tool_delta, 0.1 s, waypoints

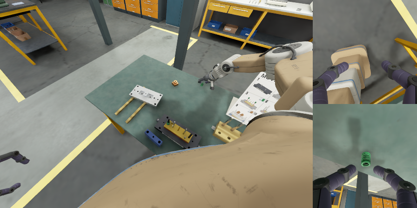R 368 587 601, 2 86 50, -100 0 3, 31, tips 0 -24 146, 0 23 147. L -493 457 6, 0 100 0, -25 0 97, 58, tips 0 38 145, 0 -37 146. Base. Head -24 56. Camera 629, 0 83 56, 100 0 0

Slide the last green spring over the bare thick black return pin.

R504501507501500500501t500499500i500501500 L500500500500500500499t500499500i500500500 B500500501
